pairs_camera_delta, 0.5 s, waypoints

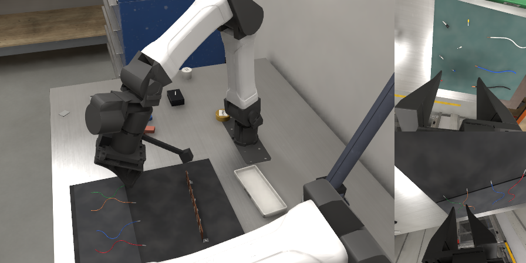R -147 106 905, -39 75 53, 13 62 -78, 24. L -24 346 519, 6 76 65, 28 61 -74, 75. Camera 697, 0 -79 -61

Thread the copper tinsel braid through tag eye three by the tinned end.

R: position x=+4 y=+30 z=-2 rotation rx=-0.7 ry=-1.3 rz=+3.6
